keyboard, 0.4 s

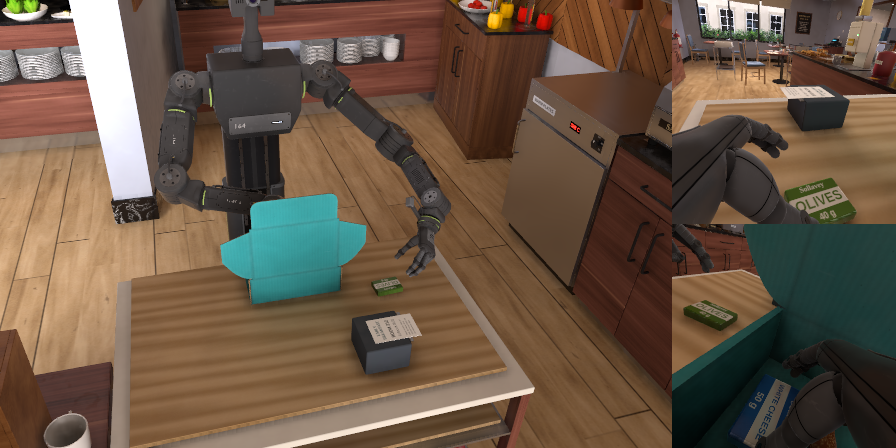R -39 1028 1306, 41 91 8, 33 -7 -94, 81, tips 13 -9 104, 20 88 105, 5 88 106, -8 33 55, -18 33 50. L 205 987 1270, -66 69 -28, -33 7 94, 70, tips 13 2 105, 20 -80 106, 6 -80 106, -8 -34 55, -18 -33 50. Base. Camera 1073, 1 56 83, 100 -2 0

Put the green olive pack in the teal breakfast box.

R> a17 r73 s6 i2 e1 l7
